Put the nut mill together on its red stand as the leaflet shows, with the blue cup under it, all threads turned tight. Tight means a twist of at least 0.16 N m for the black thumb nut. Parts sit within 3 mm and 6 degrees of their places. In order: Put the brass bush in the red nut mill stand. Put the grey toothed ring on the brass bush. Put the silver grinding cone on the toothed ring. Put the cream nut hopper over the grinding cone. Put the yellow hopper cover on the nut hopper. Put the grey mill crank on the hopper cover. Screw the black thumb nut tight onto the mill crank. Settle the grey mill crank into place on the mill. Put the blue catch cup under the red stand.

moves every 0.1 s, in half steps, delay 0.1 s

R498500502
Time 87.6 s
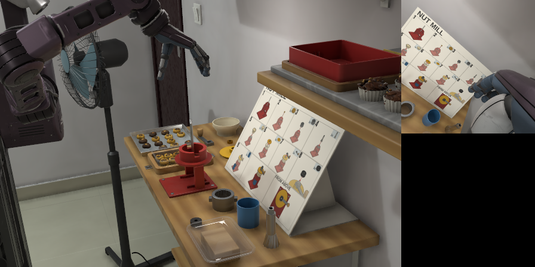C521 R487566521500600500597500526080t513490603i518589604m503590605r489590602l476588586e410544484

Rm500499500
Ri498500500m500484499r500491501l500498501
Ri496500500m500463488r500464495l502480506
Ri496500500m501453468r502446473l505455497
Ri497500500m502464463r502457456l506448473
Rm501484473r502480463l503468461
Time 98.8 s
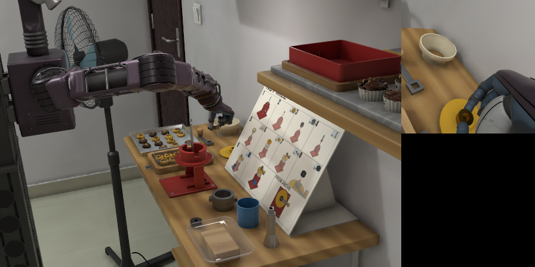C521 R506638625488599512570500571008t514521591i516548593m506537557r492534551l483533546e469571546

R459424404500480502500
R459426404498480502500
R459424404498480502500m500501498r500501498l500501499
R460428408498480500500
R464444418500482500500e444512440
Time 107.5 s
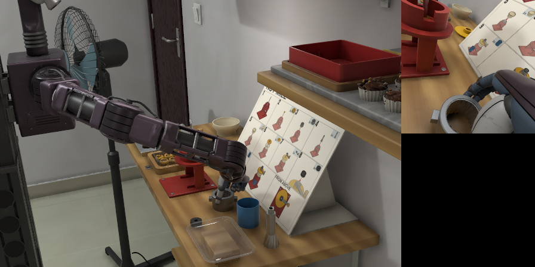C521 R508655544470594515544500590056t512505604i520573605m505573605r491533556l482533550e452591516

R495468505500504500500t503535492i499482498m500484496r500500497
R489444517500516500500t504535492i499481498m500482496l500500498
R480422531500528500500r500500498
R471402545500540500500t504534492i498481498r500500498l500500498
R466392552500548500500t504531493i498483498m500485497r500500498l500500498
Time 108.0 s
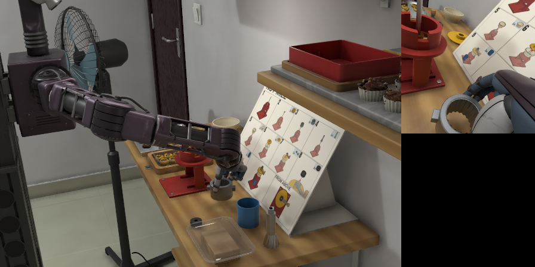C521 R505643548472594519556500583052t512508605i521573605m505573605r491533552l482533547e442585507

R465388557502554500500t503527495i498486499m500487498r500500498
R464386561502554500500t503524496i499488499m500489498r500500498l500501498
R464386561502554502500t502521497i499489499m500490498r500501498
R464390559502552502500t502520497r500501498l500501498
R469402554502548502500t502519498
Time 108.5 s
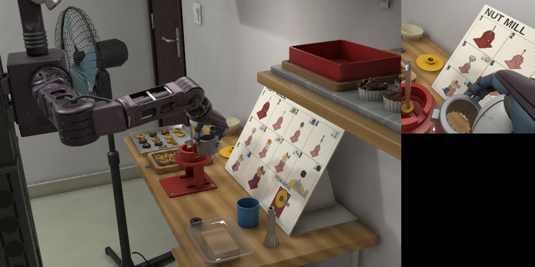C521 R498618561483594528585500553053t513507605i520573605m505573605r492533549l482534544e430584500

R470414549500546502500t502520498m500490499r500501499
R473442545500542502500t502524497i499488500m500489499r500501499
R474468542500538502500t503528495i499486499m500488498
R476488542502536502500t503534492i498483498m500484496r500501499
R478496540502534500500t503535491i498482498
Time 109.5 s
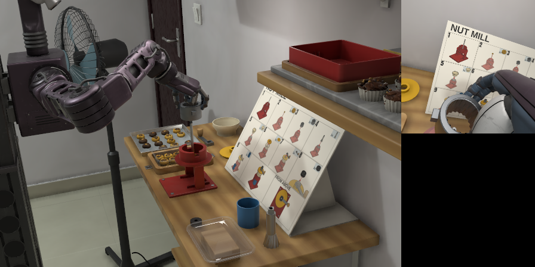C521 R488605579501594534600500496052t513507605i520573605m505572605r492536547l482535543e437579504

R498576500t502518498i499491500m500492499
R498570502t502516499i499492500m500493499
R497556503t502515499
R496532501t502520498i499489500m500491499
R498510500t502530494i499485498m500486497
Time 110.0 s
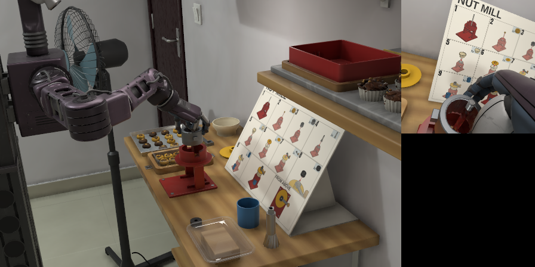C521 R488623580501594534600500496053t513506605i520573605m505572605r492536547l482535543e436583503

Rt503535492i498482498m500484497
Rt503536491i498482498m500484496
Ri498482498
Rt503535491
Rt503531493i499483498m500485497
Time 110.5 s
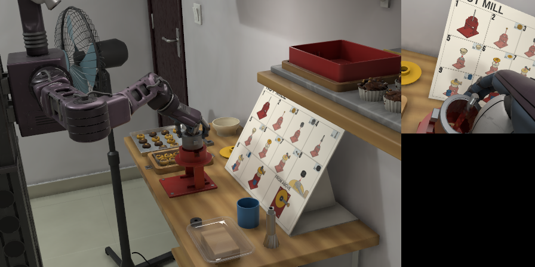C521 R487625579501594534600500496052t513508605i520573605m505572605r492536547l482535543e436584503

R500496502500502498500t502527495i499486499m500488498
Rt502522496i499489499m500490498
R498496502500500500500t501519498i499490500m500492499
Rt501517498i499491500m500493499
hold
R498498500t502522497i499488499m500490498
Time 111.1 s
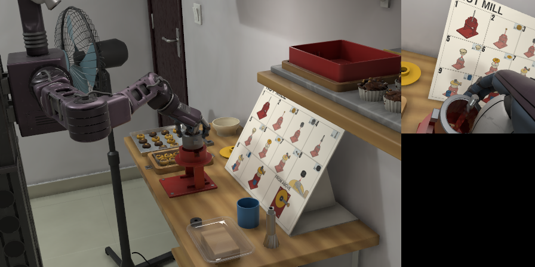C521 R488625579501594534600500496053t513507604i520573605m505572605r492536547l482535543e436584503

R496502499498496500500t502530494i499484498m500486497
R496504499t503534492i499481498m500483496
R496504501t503535492
R498504502i498482498m500484497
R498504502t503532493i498483498m500485497
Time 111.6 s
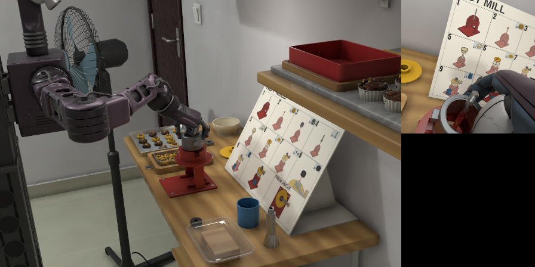C521 R487626579500594533600500498052t512507604i520572605m505572605r492536547l482535543e435584503

R498504502t503529495i498486499m501487498
R498504502t502525496i499488499m501489498
R498504502t502522497i499489499m501491498
Rt502520498i499490500m500491499
R498498500t502519498m500492499
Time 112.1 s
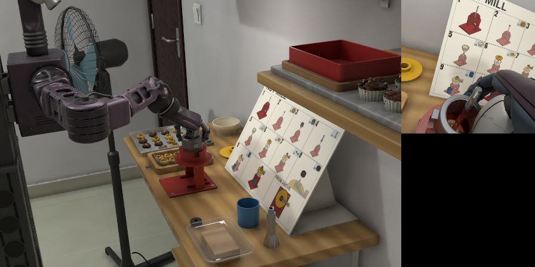C521 R487628579500594533600500498053t512507604i520573605m505572605r492536547l482535543e435584503

Rt502520498m500491499
Rt502527496i499485499m500487498
R498500502t503535492i499481498m500483497
R498508502m500483496
R498512502t503535491
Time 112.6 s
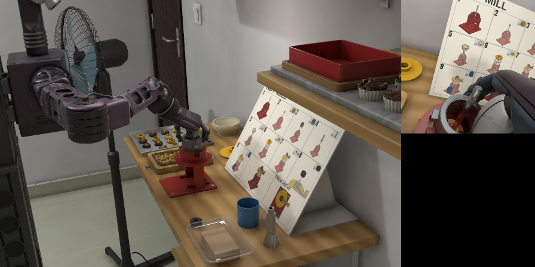C521 R487628579500594533600500498052t512507605i520573606m505572605r492536547l482535543e435584503

R498512500
R498512500
R498510502t503532493i498483498m500485497
R498504502t503528495i498485499m500487498
Rt502523496i498488499m500489498
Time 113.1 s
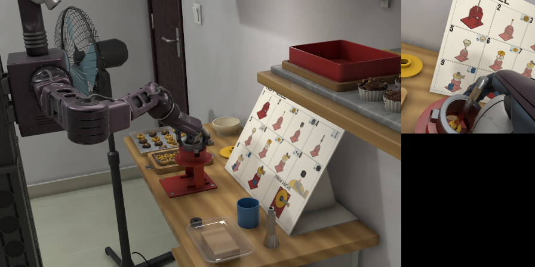C521 R487632579500594533600500498052t512508605i520573606m505572605r492536547l482535543e436585503

R498498500t502519498i499490500m501491499
Rt502516499i499491500m501493499
Rt502518498i499490499m501492498
Rt502525496i499487499m500489498
Rt503534492i498482498m500484497
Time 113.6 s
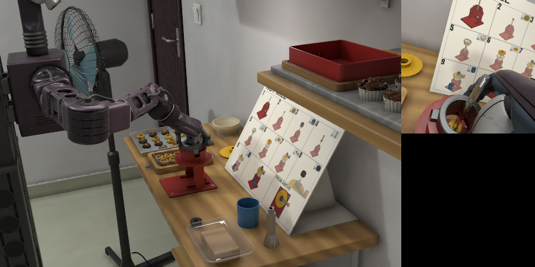C521 R487632579500594533600500498052t513507605i520573605m505572605r492536547l482535543e435585503

R497498503t503535492
Rt503535491i498481497m500483496
hold
Rt503533492i498482498m500484497
Rt503529494i499485499m500486497
R498500502t502520498i499489500m500491499
R498498502t501507500i500496500m500497500
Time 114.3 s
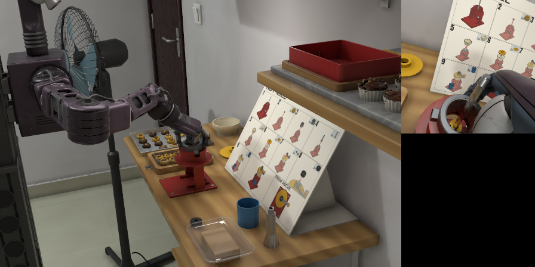C521 R487632579501594533600500498052t512508605i520573605m505572605r492536547l482535543e436585503

Rt500499500i500501500m500501500
R498494500t500497500i500503500m500503500
R498486500t500496500i500505500m500505500
R498464502t500488499i500510500m500512500r500498502l500500501
R498440502t500491500i500506500m500508500r500499503l501498505
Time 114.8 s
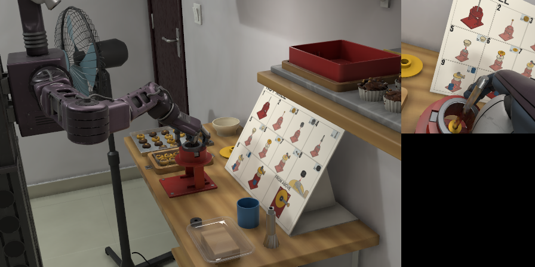C521 R487630579501594533600500498061t512503605i520577606m505577605r492536547l481535543e435585503

R500416502t500495500m500503500r500498505l500499503
R500408500r500500504
R503428495500498498500t501502500r500500502l501499502
R507460486498498498500r500500502l501499503
R521490465496498501500
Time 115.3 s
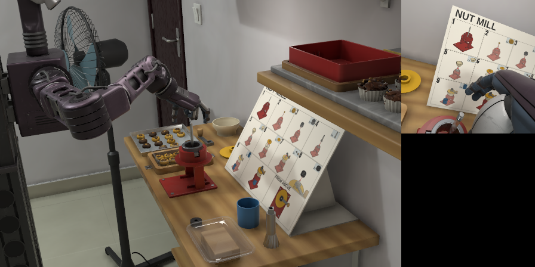C521 R487612579501594533600500498073t512496605i520582606m505582606r492535552l482533547e435582503

R534510441492498502500r500500502
R548524418490498500500l500500501
R555530404487498499500r500500501
R558532398487498499500
R557532396485498499500r500499501
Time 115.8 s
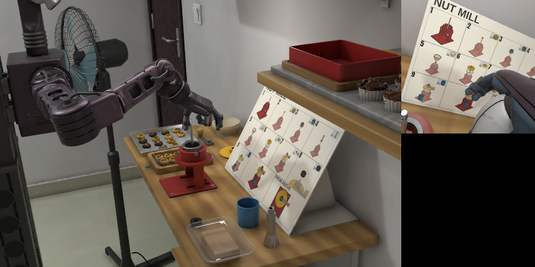C521 R498615559500597526600500500072t513497604i520582606m505582606r492534555l482532550e428585499

R559532395485496499500
R559532395485496499500
R560530397487498499500
R560530399487498499500
R560532397485498499500
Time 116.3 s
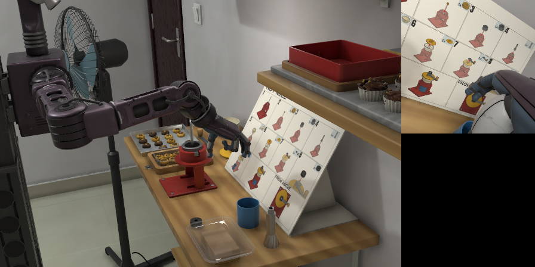C521 R514624531499599515600500503072t513497604i520582606m505582606r492534556l482532550e429585500

R560532397485496497500
R560532397485496497500
R558530400485498499500
R551526413487498499500
R541520432489498498500
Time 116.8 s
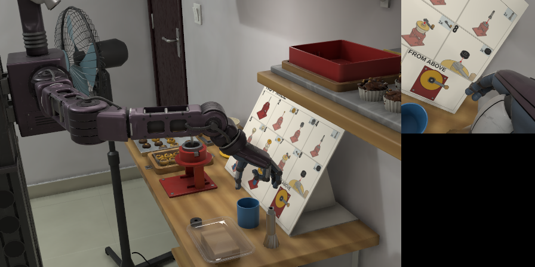C521 R529632504499600504600500506072t513497604i520582606m505582606r492534556l482532550e441586507

R525510462
hold
R501498504
hold
R498500502t500506500i500495500m500495500
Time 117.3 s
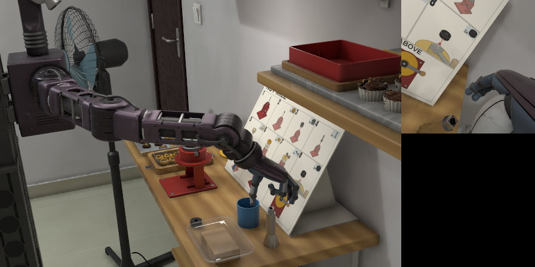C521 R534635497500600501600500507072t513497604i520582606m505582606r492534556l482532550e446587510

R497512505t500512500i500489500m500489500
R495526507t500512500i500489500m500488500
R495536507t500511500i500489500m500488500
R497538505t500511500i500489500m500488500
R497532503t500511500i500489500m500488500
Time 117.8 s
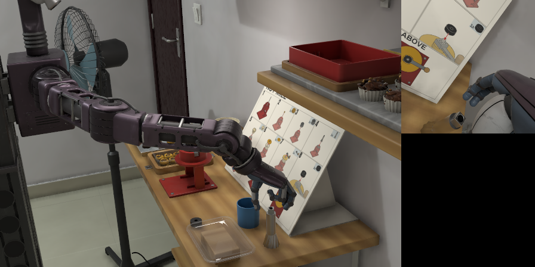C521 R533639497500600500600500507047t513510605i520570606m505570606r492534556l482532550e446588510

R497524503t500510500i500487500m500487500
R498512502t500510500i500487500m500488500
R498502502t500510500i500493500m500494500
Rt500504500i500495500m500496500
Rt500504498i499496498m500497498
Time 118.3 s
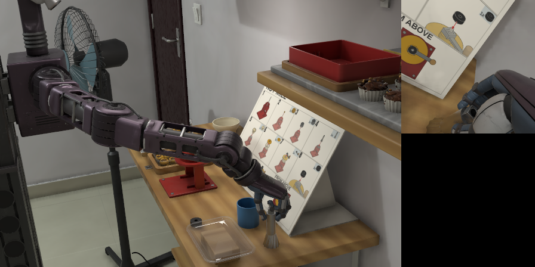C521 R533645497500600500600500507015t513524605i520553606m505552606r492534556l482532550e447590511

Rt501513495i498491497m500492496r500500498l500501499
R498496502t502523491i498487495m499488494l501500498
R497484505t503525490i498487495r500500497
R495468507t503525490i498486495m499488495l501500498
R487454517500496500500i497486495r500500498l500500498
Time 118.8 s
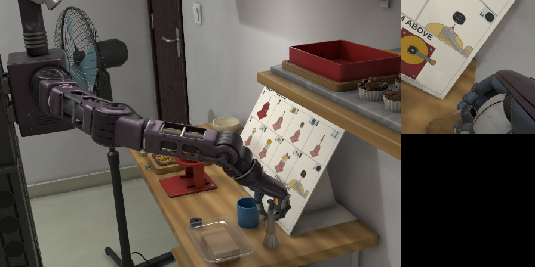C521 R533643498500600500600500507012t513526604i521551605m505550605r492533553l483533548e446589510

R480444531500490500500m500487494r500500498l500500498
R472430549500486500500t502517494i497490496m500490495r500500498l500500498
R464420563500482500500t502518493i497489496r500500498
R454422581500478500500t502520493i497488496m500489495r500500498l500500498
R447432595500474500500t502522491i498487495r500500498l500501498
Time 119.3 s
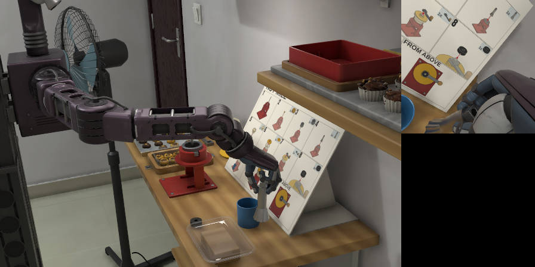C521 R527627508500600500598500518012t513526604i520551606m505550605r492533550l482533545e437585504

R443438604500470500500r500501498
R440440609500470500500t502521492
R440440609502470502500t502520493l500501499
R440440609502468502500
R440440611500468502500t501519493i496489496m499490495r499501499
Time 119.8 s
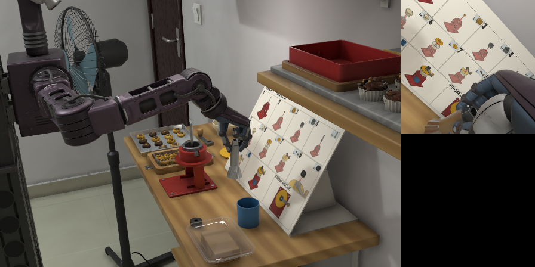C521 R513612534501600500591499542011t513526604i522550605m505550606r492534548l482534543e431583501

R440440611500468502500t501518493l500501500
R442440609502470502500t501517494i497490496
R440440611502468502500t501518494i498489496r500501499e527478519
R442440609500468502500t502521492i498487495m500490495
R443444606500470502500t502522492m500489495
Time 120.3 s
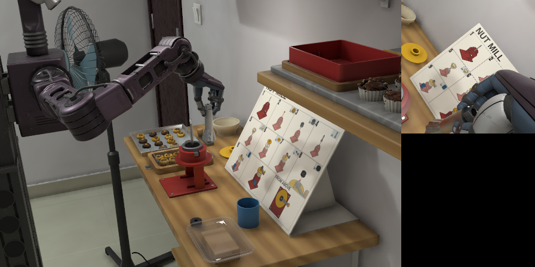C521 R497597561501600500576500565012t513525604i520550606m504550605r491535547l482535543e437579504

R450462593500474502500r500501500
R459482576502478500500
R473500547
R488510519500494502500t501520493m500490495
R497510505500498502500t501519493i497488495
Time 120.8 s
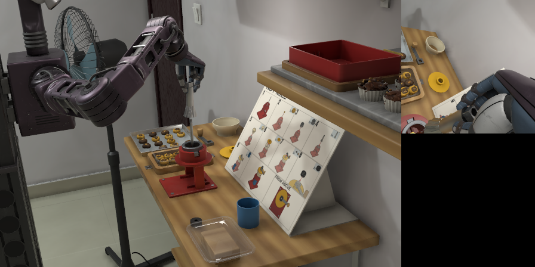C521 R488592579501600500564500577011t513526604i521550605m505550605r492536547l482535543e443576509

R498504502t501518494i497489496
Rt501517494m500491496
hold
R498498502
hold
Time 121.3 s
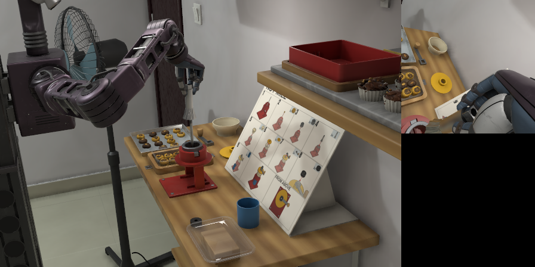C521 R487593580500600500563500577012t513525604i521550606m505550605r492536547l482535543e443576509

R498498502500498500500
R498498502502492498500
R498498502503484495500
R497498503503482495500
R497498503503482495500
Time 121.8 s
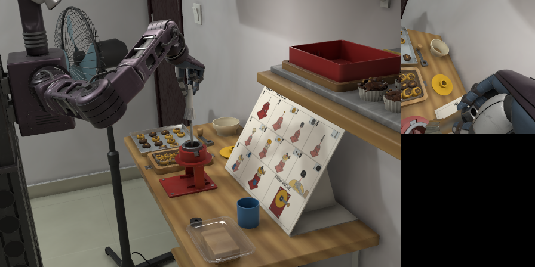C521 R488593580502600502557498582012t513525604i521550606m505550606r492536547l482535543e443577508

R498500502501488496500
R498502502
R498502502
R498504502
R498504500
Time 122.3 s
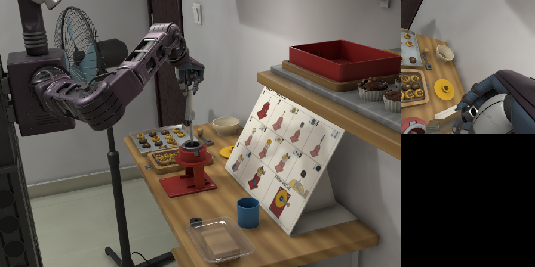C521 R488594580504600503552496586012t513525604i521550606m505550606r492536547l482535543e442578508

R496506501
R497506503
R498506502t500518494
hold
hold
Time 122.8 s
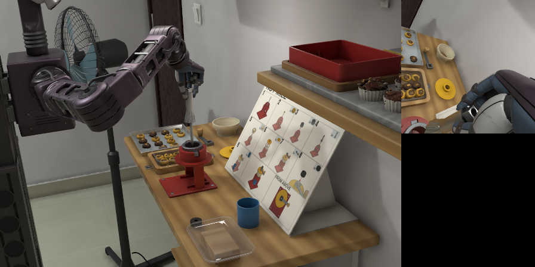C521 R487596580504600503552496586012t513526604i521550606m505550606r492536547l482535543e442578507

hold
R498510502
R498526502
R498544502
R498556500t501517494
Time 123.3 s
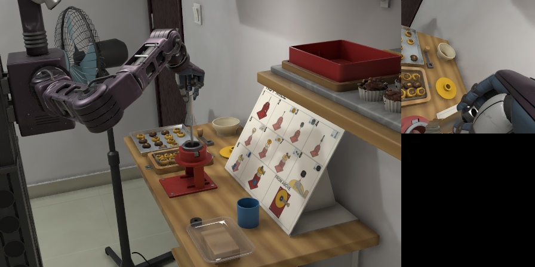C521 R488600580504600503552496586012t513525604i520550605m505550606r492536547l482535543e440580506

R497560503
R498560502
R498552502
R498540500t501519493m500490495
R498528500
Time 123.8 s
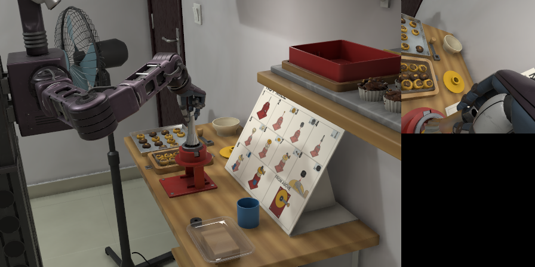C521 R488614580504600503552496586012t513525604i521550605m505550606r492536547l482535543e438583504

R498522500
R498518500
R498516502i497488495
R498514502
R498512502
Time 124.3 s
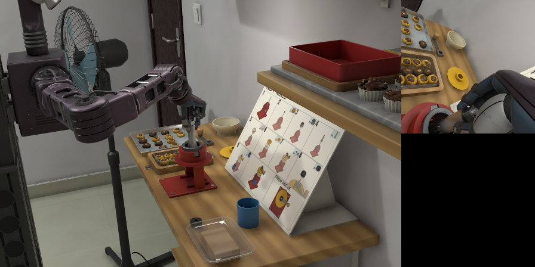C521 R487620580504600503552496586012t513526604i520550606m505550606r492536547l482535543e437584504

R498508500
Rt501520493i498487495
Rt501521492m500489494
Ri497487495
Rt501516495i497490496m500491496
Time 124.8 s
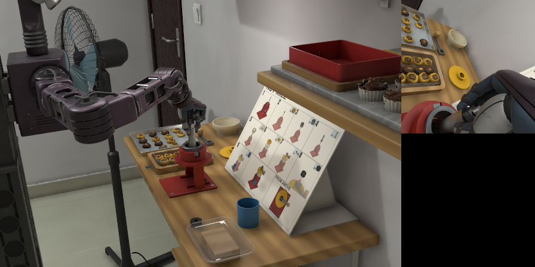C521 R487622580504600503552496586011t512526604i521550605m505550605r492536547l482535543e437585504

Rt500505499i499497499m500497499
R500496502t500499500i501501500m500501500
R500494502t500497500i500503500m500503500
R498486502t500495500i500505500m500505500
R498464502t500490500i500511499m500512499r500498502l500498502
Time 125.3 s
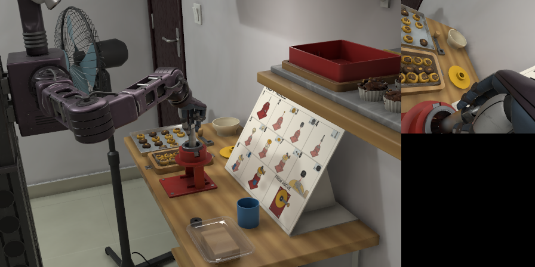C521 R488621580504600503552496586017t512523604i521553606m505553606r492536547l482535543e437584504

R498444502t500494500i499510499m500509499r500497503l500499502
R499444506t500497500i499506500m500505500r500498506l500498505
R501458514i499501500l500499503e510482510
R504472528500504500500r500500503e522484516
R508482545500506500500r500500502l501500501
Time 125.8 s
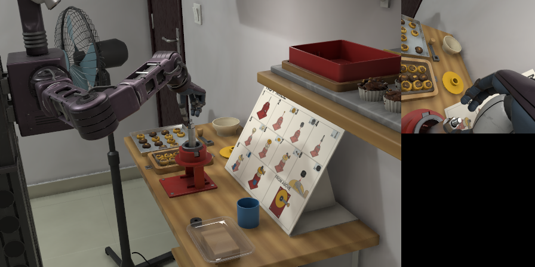C521 R488610581504600503552496585033t512517604i520562605m505562606r492534553l482533547e441581506

R510500567500508500500r500500502l501500501
R516516584502512500500l500500501
R518534601502514500500l500500501
R519546608502514500500r500500501l500500501
R520550614502514500500l500500501e569502585
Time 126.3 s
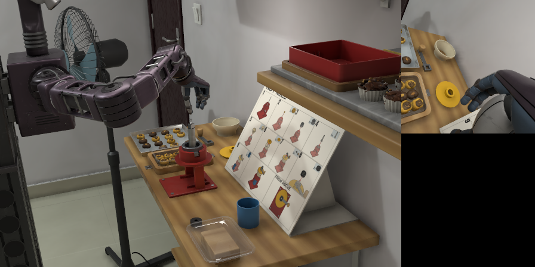C521 R492613601504600503560495580032t512517604i520562605m505562606r492534555l482533549e456580521

R521552616502516498500l500500501e565508594
R521552616502516498500
R519552615502516500500
R520550614502516500500
R520552614502516498500
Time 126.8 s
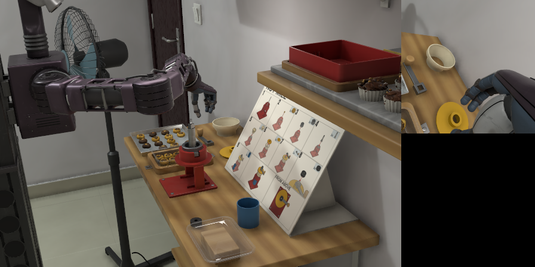C521 R497626630504600503570495571032t512517604i520562605m505562606r492534556l482533550e471584548

R520554614502516498500
R519554615502516498500
R520552612502514498500e502532624
R520550610502514498500e492530623
R517546599502514498500e483528610
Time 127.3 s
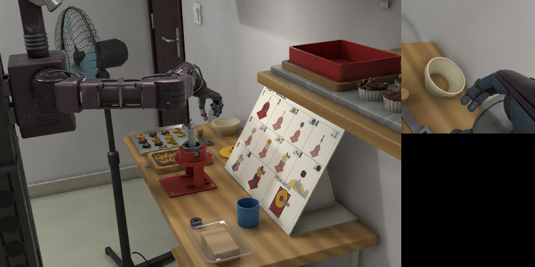C521 R503639659505600504579494561032t512517604i520562605m505562606r492534556l482533550e474592579

R512540577502512498500e481528592
R508518545e487512552
hold
hold
R500500498
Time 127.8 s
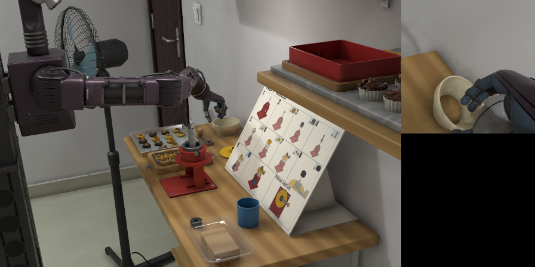C521 R505646673506600504583493556032t512517604i520562605m505562606r492534556l482533550e471595591

R498504500t500505500i500496500m500494499
R498518500
R500532498i500496500m500495500
R500536498t500504500i500496500m500496500
R498530500t500504500i500496500m500496500
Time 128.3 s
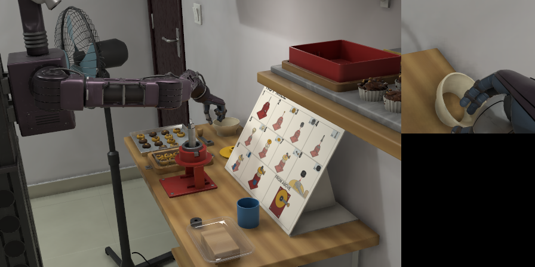C521 R505649673506600504583493556023t512521604i520558605m505556605r492534556l482533550e470598591

R498516500t500504500i500496500m500495500
R498504500t500504500i500496500m500496500
Rt500504500i500496500m500495500
Rt500504500i500496500m501495500
Rt500504500i500496500m501495500
